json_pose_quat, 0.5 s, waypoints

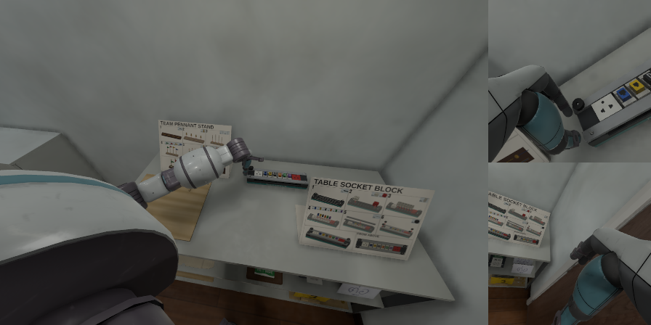R 149 -497 589, 0 0 -100, 100 0 0, 119, tips 21 -14 152, 30 130 154, 6 130 154. L 642 388 75, -2 -1 -100, -90 -44 3, 16, tips 21 -32 153, 23 -81 155, 9 -55 93. Base. Head 34 44. Camera 121 48 731, 59 40 -70, 56 -83 0
{"right": {"position": [0.149, -0.497, 0.589], "rotation": [0.001, 0.707, 0.707, 0.000], "gripper": 0.119, "thumb": [0.021, -0.014, 0.152], "index": [0.030, 0.130, 0.154], "middle": [0.006, 0.130, 0.154]}, "left": {"position": [0.642, 0.388, 0.075], "rotation": [0.010, 0.847, -0.531, -0.008], "gripper": 0.016, "thumb": [0.021, -0.032, 0.153], "index": [0.023, -0.081, 0.155], "middle": [0.009, -0.055, 0.093]}, "base": [0.000, 0.000, 0.000], "head": [0.598, 0.772]}

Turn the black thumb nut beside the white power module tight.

{"right": {"position": [0.151, -0.498, 0.588], "rotation": [0.000, 0.707, 0.707, -0.001], "middle": [0.006, 0.130, 0.155]}, "left": {"position": [0.671, 0.364, 0.075], "rotation": [0.009, 0.847, -0.531, -0.010], "index": [0.022, -0.083, 0.155], "middle": [0.009, -0.055, 0.092]}}
